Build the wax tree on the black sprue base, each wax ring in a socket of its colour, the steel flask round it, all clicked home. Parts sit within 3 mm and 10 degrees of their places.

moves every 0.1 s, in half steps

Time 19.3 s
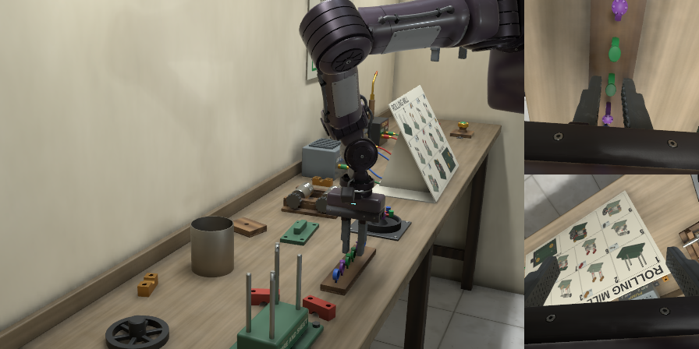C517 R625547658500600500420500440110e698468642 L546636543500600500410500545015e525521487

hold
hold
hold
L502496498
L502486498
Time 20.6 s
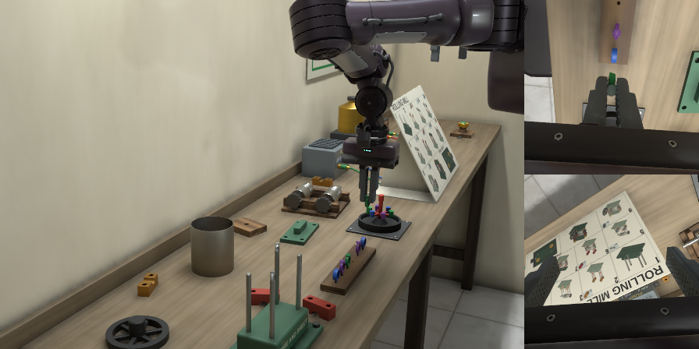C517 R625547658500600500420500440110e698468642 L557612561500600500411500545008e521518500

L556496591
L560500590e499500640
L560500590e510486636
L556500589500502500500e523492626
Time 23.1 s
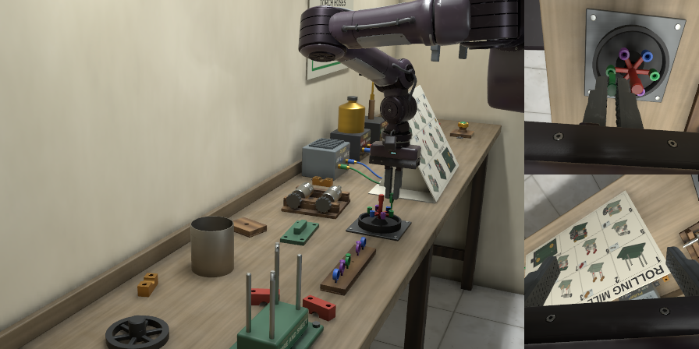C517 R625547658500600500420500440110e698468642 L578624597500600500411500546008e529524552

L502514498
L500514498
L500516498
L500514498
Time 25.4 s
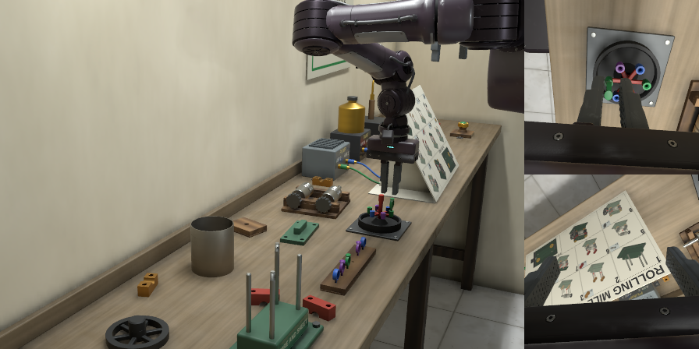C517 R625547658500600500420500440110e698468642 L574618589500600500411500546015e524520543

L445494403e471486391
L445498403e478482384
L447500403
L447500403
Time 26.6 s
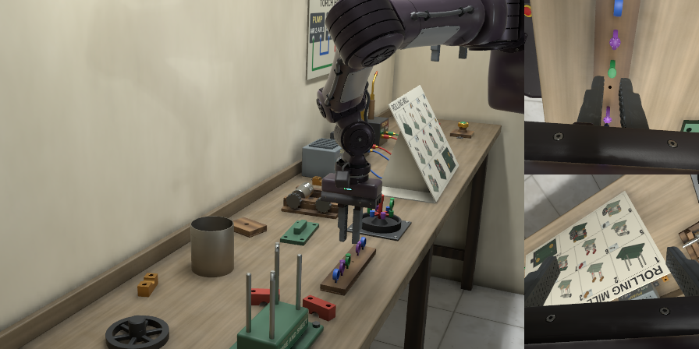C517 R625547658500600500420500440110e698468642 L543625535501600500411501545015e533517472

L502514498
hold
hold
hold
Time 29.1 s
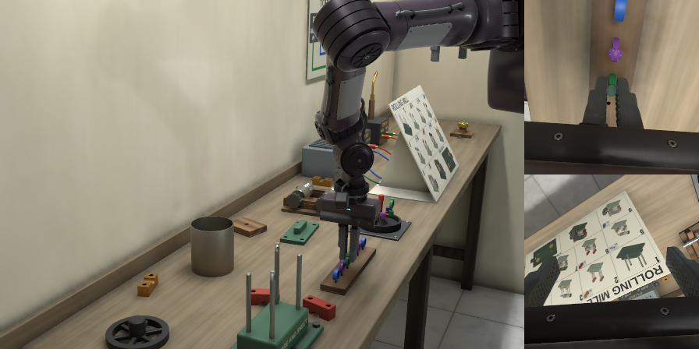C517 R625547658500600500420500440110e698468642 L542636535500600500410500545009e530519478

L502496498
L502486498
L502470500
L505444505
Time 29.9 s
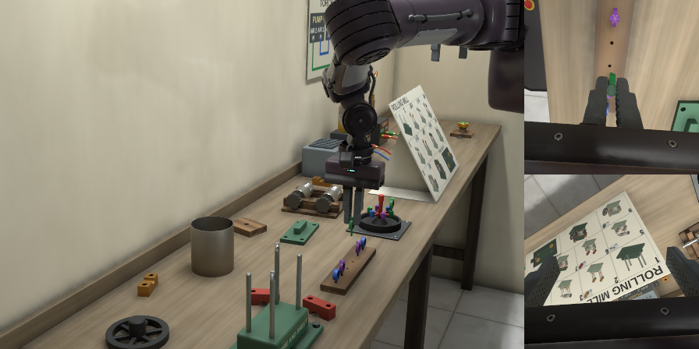C517 R625547658500600500420500440110e698468642 L545616541500600501411500545008e532517475

L534472590
L535488598
L537496600
L539498597
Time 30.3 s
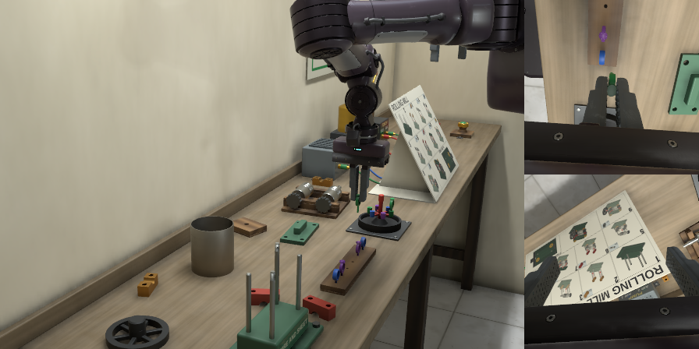C517 R625547658500600500420500440110e698468642 L552612562500600500411501545008e521517501

L539498597
L539498595e498498622
L537500596e510490622
L535500596e519490614
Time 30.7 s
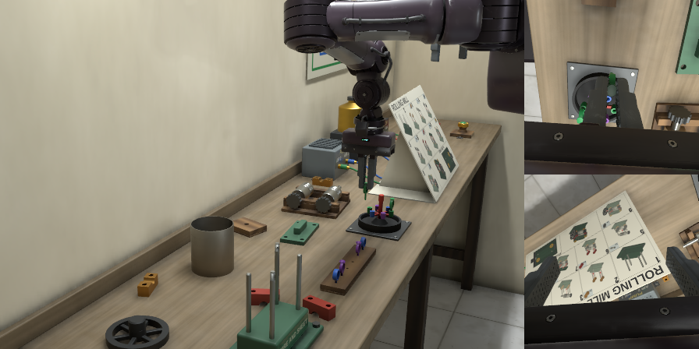C517 R625547658500600500420500440110e698468642 L559612581500600500411500545008e520517528

R502500498 L534504594500502500500
L530512578
L523520557
L512524528
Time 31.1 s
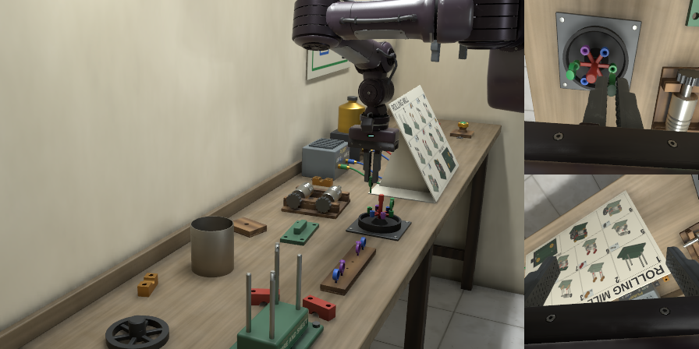C517 R625547658500600500420500440110e698468642 L566615602500600499411501546008e526519547

L503522508
L500512498
hold
hold
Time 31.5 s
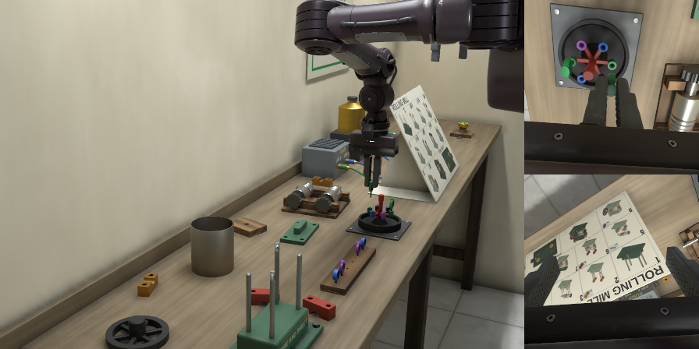C517 R625547658500600500420500440110e698468642 L567618603500600500411500546008e526520549

L502500498
hold
hold
L499498496
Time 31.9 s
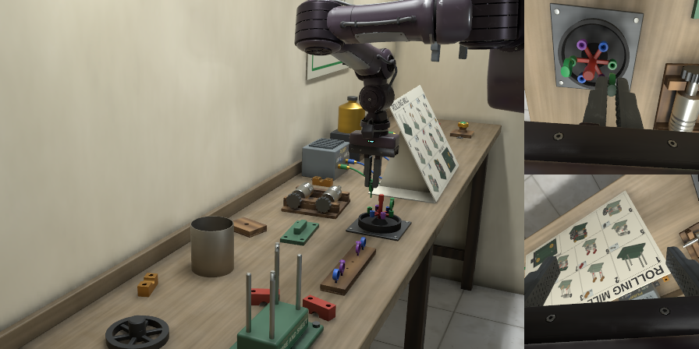C517 R625547658500600500420500440110e698468642 L567618603500600500411500546008e526521549

hold
L499500496
hold
hold
hold
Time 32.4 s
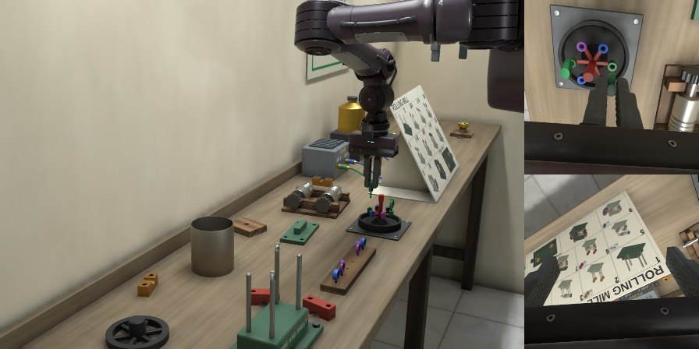C517 R625547658500600500420500440110e698468642 L567618603500600500411500546008e526521548

L502510498
L502522498
L502526498
L500522500
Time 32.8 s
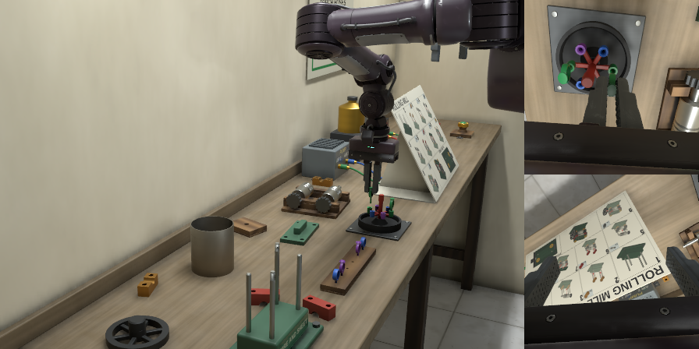C517 R625547658500600500420500440110e698468642 L567622603500600499411501546008e527523549

L500518500502500502500
L502516498
L502514498
L500514498
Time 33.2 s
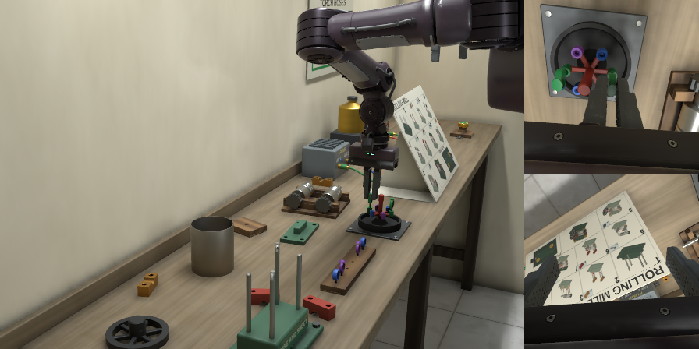C517 R625547658500600500420500440110e698468642 L567626603500600500411499546009e527525549

L500514498
L499518496
L501512496
L501506496
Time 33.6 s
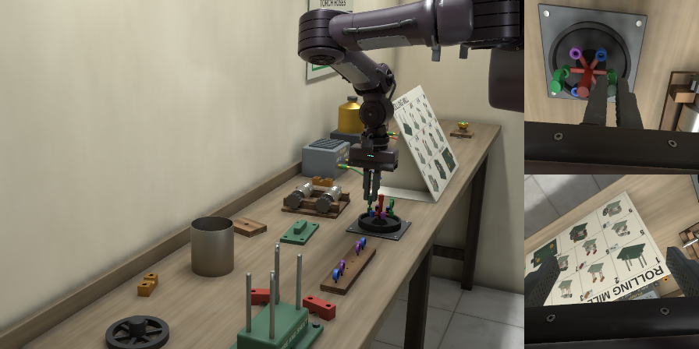C517 R625547658500600500420500440110e698468642 L567627603499600501411499546009e527525550

L501502496
L501496496
hold
hold
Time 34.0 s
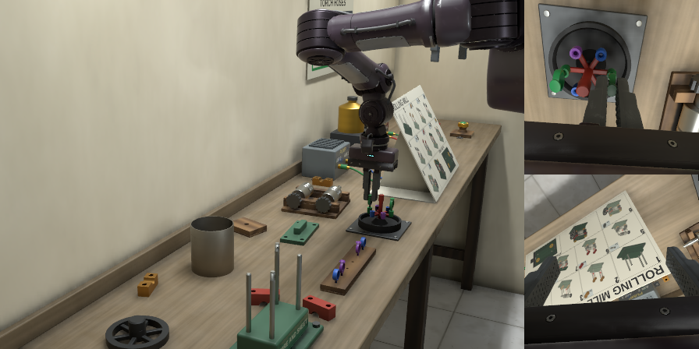C517 R625547658500600500420500440110e698468642 L567627603500600500411499546008e527525549

L501498496500500500510
L501498496500500500508
hold
L501496496
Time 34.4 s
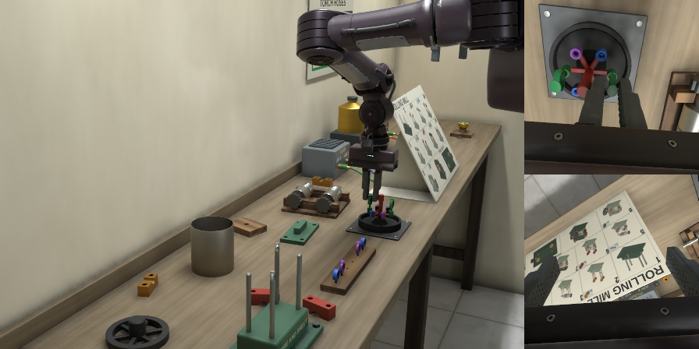C517 R625547658500600500420500440110e698468642 L567627603500600500411499546019e527525549

L500484498
L499472496e496480499
L495464483
L490464461
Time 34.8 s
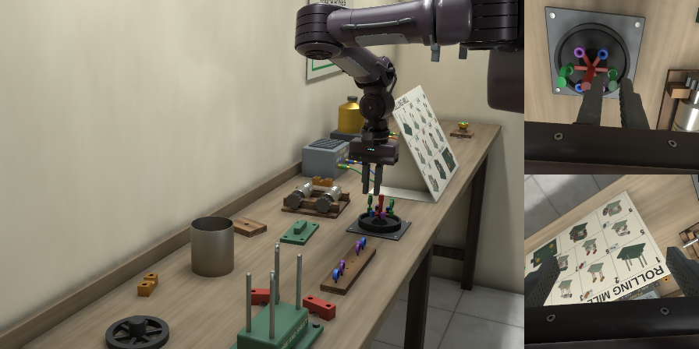C517 R625547658500600500420500440110e698468642 L566622602500600501411499546016e526522548

L483472430
L476484407
L472492397
L472500395
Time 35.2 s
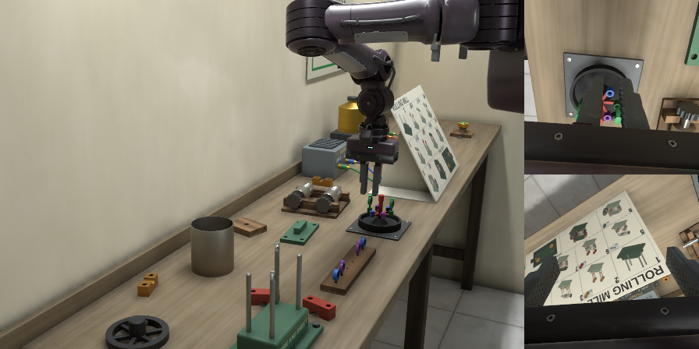C517 R625547658500600500420500440110e698468642 L562617586500600501411499546016e520519529

L474508397e490494394
L475516401e501494399
L480532422498498500500
L488546445
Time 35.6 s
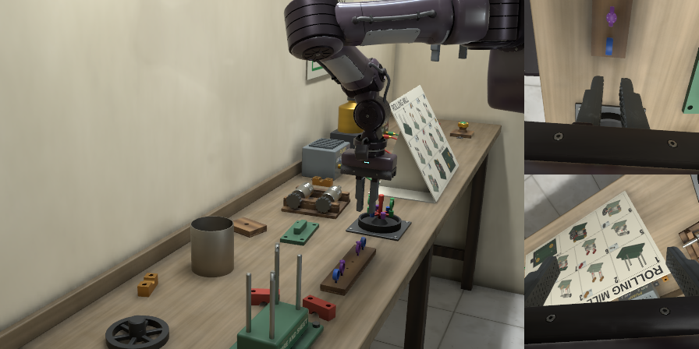C517 R625547658500600500420500440110e698468642 L556620564500600501411499546016e520519508

L493542469
L498528488500500500500
L502512498
L502502500
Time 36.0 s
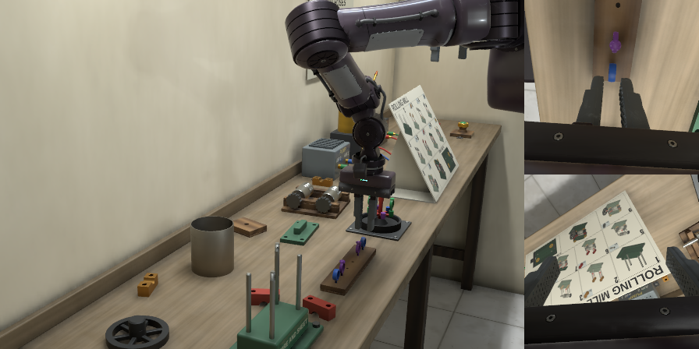C517 R625547658500600500420500440110e698468642 L555628559500600500411500545016e520521505

hold
hold
hold
hold
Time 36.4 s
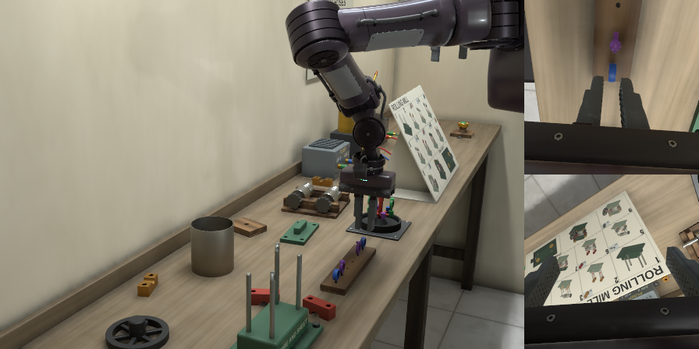C517 R625547658500600500420500440110e698468642 L555628559500600500411500545016e520521505

L502498502
hold
hold
hold
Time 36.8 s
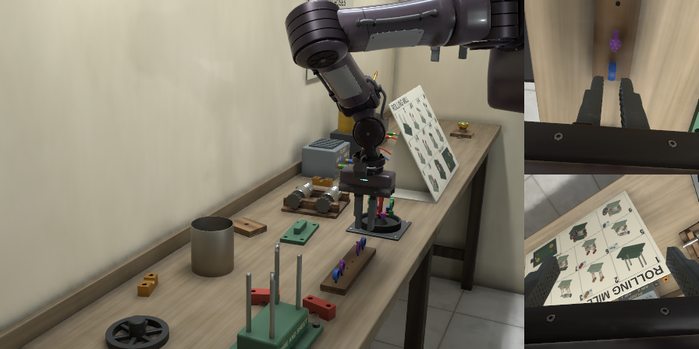C517 R625547658500600500420500440110e698468642 L555628559500600500411500545016e520521505

L500512498
L500524498
L502528498500498500500
L502526500
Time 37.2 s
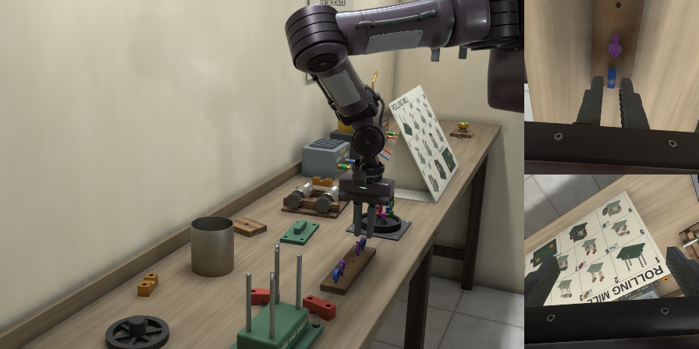C517 R625547658500600500420500440110e698468642 L555633559500600500410500544016e520523506

L502518498
L502510498
L502504500
hold
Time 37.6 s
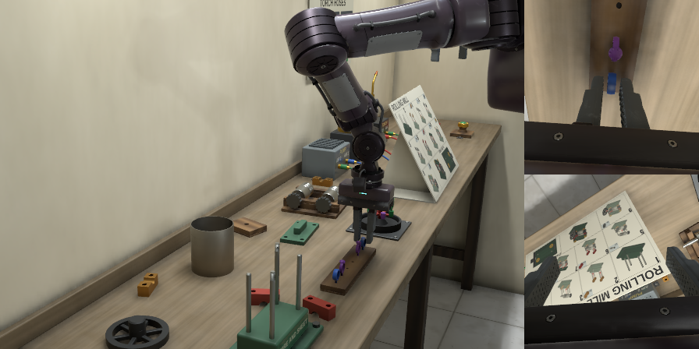C517 R625547658500600500420500440110e698468642 L555636559500600500410500544016e520525507

hold
hold
L502500498500500500484
hold
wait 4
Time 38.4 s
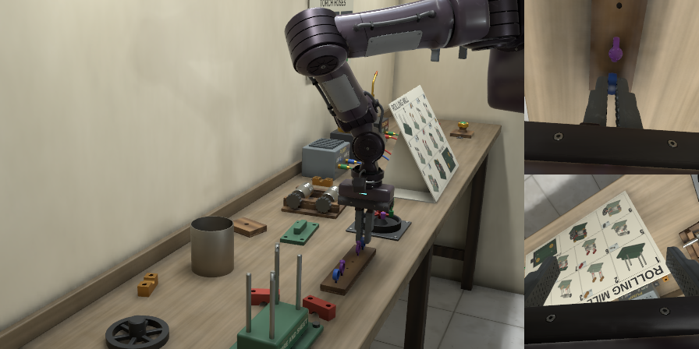C517 R625547658500600500420500440110e698468642 L555636559500600500410500544008e520525507

hold
hold
L502490500
L502478500
L502456502
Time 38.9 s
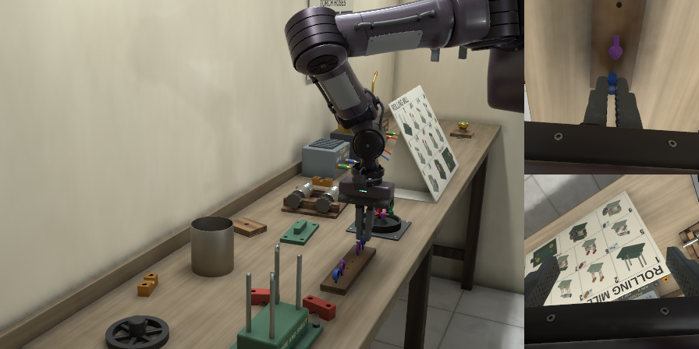C517 R625547658500600500420500440110e698468642 L555634559500600500410500544008e520524506

L505430505
L513416520500502500500e496468513
L522418541
L534434562
